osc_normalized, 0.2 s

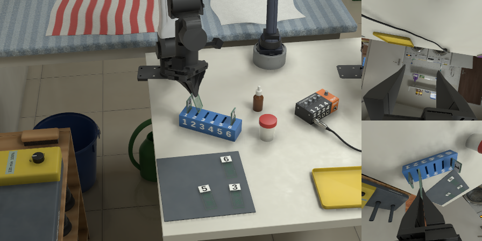R 309 -223 108, 31 -1 -95, 45 88 14, 3. L 351 294 117, 89 -3 -45, 4 100 0, 75. Camera 1563 -203 1031, -78 -4 -63, -3 100 -2

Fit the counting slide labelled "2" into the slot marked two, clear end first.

[-0.011, -0.003, -0.015, -0.002, 0.008, 0.000, 1.00, 0.000, 0.000, 0.000, 0.000, 0.000, 0.000, -1.00]
